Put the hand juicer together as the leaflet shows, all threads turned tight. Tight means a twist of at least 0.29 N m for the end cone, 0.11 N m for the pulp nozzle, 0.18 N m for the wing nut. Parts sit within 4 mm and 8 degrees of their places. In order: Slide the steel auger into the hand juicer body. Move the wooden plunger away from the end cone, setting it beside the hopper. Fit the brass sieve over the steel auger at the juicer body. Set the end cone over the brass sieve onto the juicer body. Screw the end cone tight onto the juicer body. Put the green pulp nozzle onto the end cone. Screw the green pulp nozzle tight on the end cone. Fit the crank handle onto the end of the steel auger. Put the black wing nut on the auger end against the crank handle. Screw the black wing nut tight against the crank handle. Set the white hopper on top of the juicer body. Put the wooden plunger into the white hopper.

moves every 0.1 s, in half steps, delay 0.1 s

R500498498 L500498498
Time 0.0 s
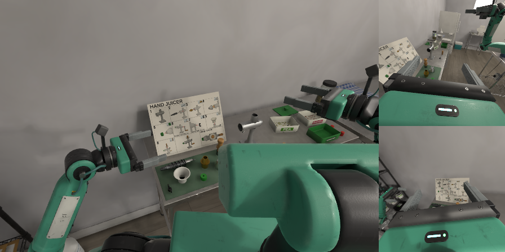C537 R576571384432511572573506568110e668638331 L472606369585514550550507414110e388671296

R500494498 L500494498
R502482496e500486500 L500482496e500482502
R502466496e500470498 L502466496e500468500
R502450496e500454500 L502450496e498452502
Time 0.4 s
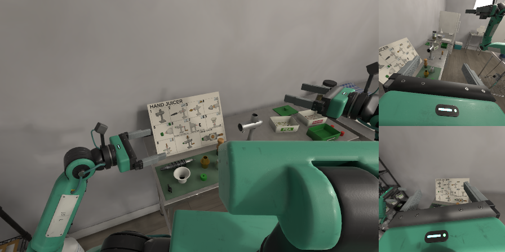C537 R576567384432511572573506568110e668635331 L472603369585514550550506414110e388667296

R500444496e498448506 L502442496e494444508
R500448498e498452504 L500446498e496448506
R500452498e498456502 L500454498e498454502
R500458498e500460500 L500460498e500460498
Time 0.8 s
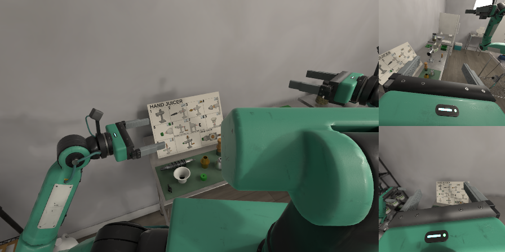C537 R576558384432511572573506568110e668626332 L472593369585514550550507414110e387659297

R500458496e500460500 L500458498e500458500
R500456496e498460500 L500456498e500456502
R502456496e498460500 L500456496e500456500
R502464498e500466494 L500466496e506466494
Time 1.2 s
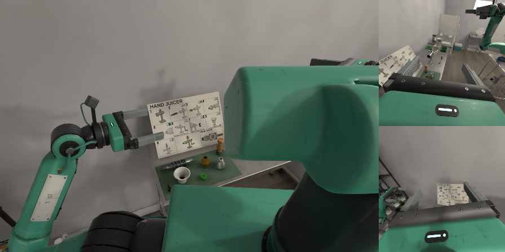C537 R576548384432511572573506568110e668615332 L472583369585514550550507414110e387648297

R500480498e502480492 L502480498e508480494
hold
hold
R502498498
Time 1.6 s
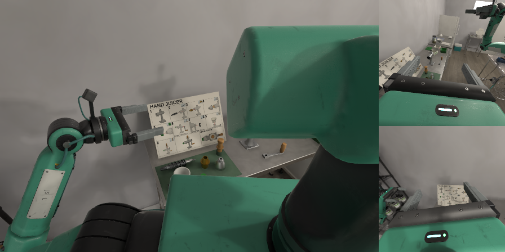C537 R576546384432511572573506568110e668613331 L472581369585514550550507414110e388645295

hold
hold
B502497502
L500498496 B506491508
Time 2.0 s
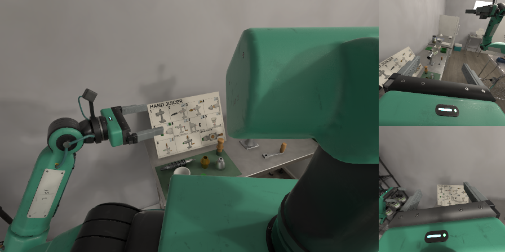C537 R576546384432511572573506568110e668613330 L472581369585514550550507414110e388645296

B513482515
B519473522
B525464529
B530458535
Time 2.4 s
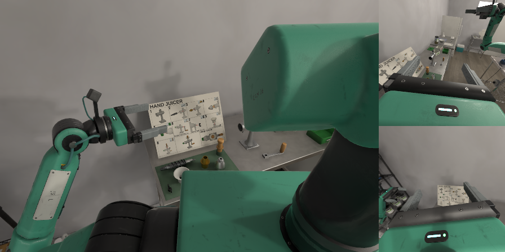C537 R578545392429511569570506571110e672613340 L475581371583514555554506416110e394645295

B534452540
B537448543
B540444547
B542443548
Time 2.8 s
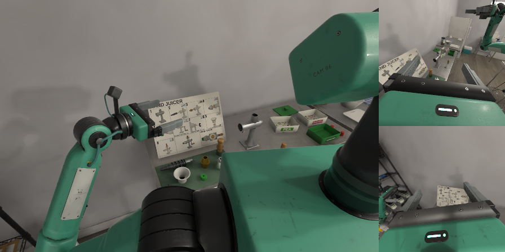C537 R584545410421511560561506579110e682613368 L484581377576514564564507423110e411645292

B542443548
B541444547
B540446546
B536450543
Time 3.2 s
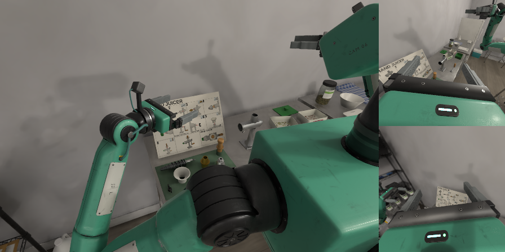C537 R588546436412511547548506588110e692613414 L494581388565514575575507434110e437645292

B532455538
B528461533
R498496492 B523468527
B517476520
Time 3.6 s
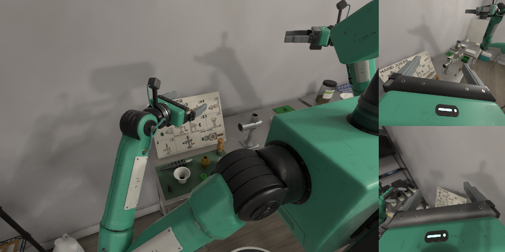C537 R588546451409510539540506592110e693613435 L499581395558514580580507441110e449645294

B510484513
hold
hold
hold
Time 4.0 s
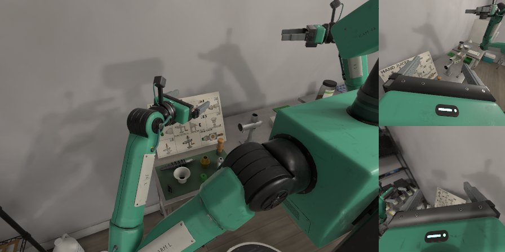C537 R587546456407511536537506593110e693612447 L500581397555514582582507443110e456645295

hold
hold
hold
hold
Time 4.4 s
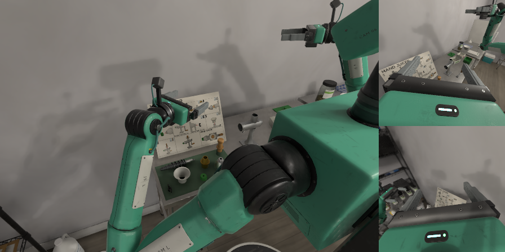C537 R587546456407511536537506593110e693613446 L500581397555514582582506443110e455645295

hold
hold
hold
hold
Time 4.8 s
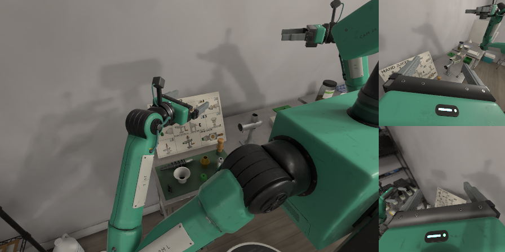C537 R587545455407511536537506593110e693613446 L500581396555514582582507443110e455645295

hold
L500502504500502500500
L495510512498504502500
L489518523496508504500
L484528533494510504500
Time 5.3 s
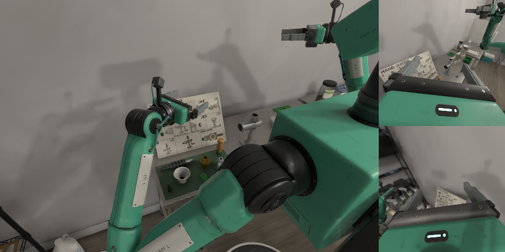C537 R587546455407511536537506593110e693613446 L499582398556515581581507442110e455645295

L482540543492512506500
L480554551490516508500
L479566555490518508500e483484529
L477580559491520510500e481482529
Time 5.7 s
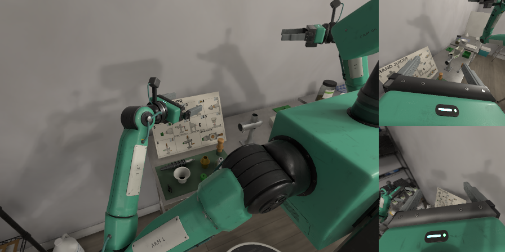C537 R587546455407511536537506593110e693613446 L495590407563521575575507434110e452643299

L477594561489520511500e479478529
L477606557487520513500e479476531
L474618551487522513500e479474531
L472626543489522515500e479472529
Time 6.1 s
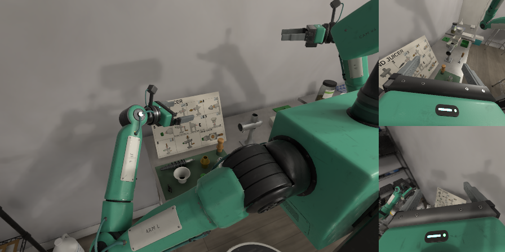C537 R587546455407511536537506593110e693613446 L490610419572532562564506423110e449639305

L468632534489520515500e479472527
L465634520487520515500e481472525
L462632508487518513500e483472523
L458624498489516513500e485474521
